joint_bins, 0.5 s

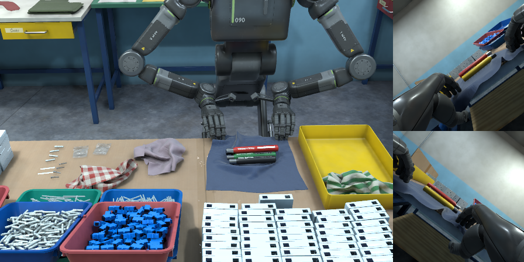R joints 20 46 -93 114 -67 -75 110, 324 -125 -8, 67 10 -74, 73 10 68, 45, tips 15 17 124, 21 77 125, 4 77 125, -12 77 121, -27 79 110. L joints 30 37 -105 112 -61 -84 108, 326 82 -7, 67 -10 -74, -73 10 -68, 46, tips 15 -16 124, 21 -77 126, 4 -77 125, -12 -77 122, -28 -79 110. Torso joints 295. Base. Camera 1562 -225 808, -85 1 -53, 2 100 -1

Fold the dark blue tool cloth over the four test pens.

128 128 128 128 128 128 128 119 128 128 128 128 127 128 127 128 128 128 128 128 128 128 128 127 126 128 123 122 127 132 145 128 133 128 128 123 128 128 123 128 128 123 128 128 123 128 128 128 128 128
